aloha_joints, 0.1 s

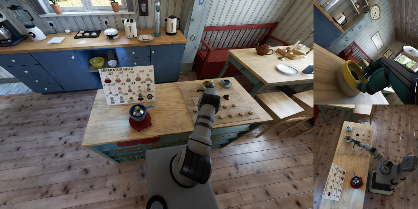R joints 31 68 -9 60 4 -17 6, 635 -413 79, 41 -33 -85, 67 -53 52, 22, tips 12 22 104, 18 57 105, 4 57 105. Torso joints 560. Base. Head -8 52. Camera 14 147 725, 61 -9 -79, -15 -99 0
[0.539, 1.189, -0.158, 1.055, 0.067, -0.289, 0.098, 0.27, 0.012, 0.022, 0.104, 0.018, 0.057, 0.105, 0.004, 0.057, 0.105, 0.560, 0.000, 0.000, 0.000, -0.148, 0.908]

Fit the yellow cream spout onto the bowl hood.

[0.531, 1.261, -0.161, 1.007, 0.083, -0.322, 0.097, 0.27, 0.012, 0.022, 0.104, 0.018, 0.056, 0.105, 0.004, 0.057, 0.105, 0.560, 0.000, 0.000, 0.000, -0.148, 0.908]
